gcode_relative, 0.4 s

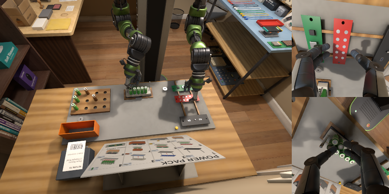R 427 -191 103, -2 3 -100, -70 71 3, 16, tips 0 -17 145, 12 16 148, -12 16 147. L 507 123 63, -2 -1 -100, 100 0 -2, 52, tips 0 35 146, 12 -34 147, -12 -34 147. Base. Camera 900 -199 688, -54 9 -84, 12 99 3

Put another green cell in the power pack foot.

T1 G91 G1 X-1.5 Y-33.8 Z38.0 A-0.2 B-0.1 C-1.0 S21.9
T1 M100 (thumb) 0.0 -1.5 -0.1
T1 M100 (index) 0.0 4.7 -0.3
T1 M100 (middle) 0.0 3.6 0.2
T2 G91 G1 X0.0 Y0.0 Z0.0 A0.0 B0.0 C0.0 S51.8
